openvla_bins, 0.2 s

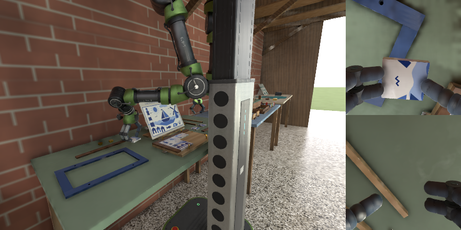R 230 -15 1436, 5 98 20, 95 -11 31, 48, tips 0 -33 130, 12 32 131, -12 32 131. L -206 125 800, 3 98 21, 44 -20 88, 42, tips 0 29 129, 12 -30 131, -12 -30 131. Base. Camera 358, -3 -98 -21

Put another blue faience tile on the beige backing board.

84 133 121 127 107 123 98 128 128 128 128 128 128 128 128 128 128 128 128 128 128 128 55 128 128 128 128 128 128 128 128 128 128 128 128
